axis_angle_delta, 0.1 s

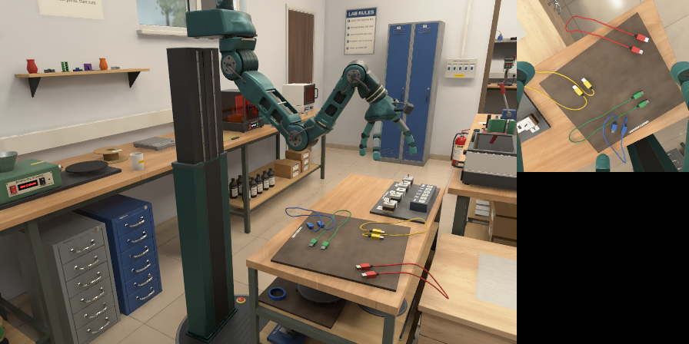R 597 -67 321, 13 -12 -98, -89 -46 -6, 148, tips 0 -84 153, 73 42 153, -73 42 153. Base. Camera 760 -1140 593, -45 84 -30, 88 47 -2

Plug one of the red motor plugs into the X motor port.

position: 0.5 -5.5 -0.4; rotation: -0.37 0.87 0.32 16.9; thumb: 0.0 0.0 0.0
base: 0.0 0.0 0.0
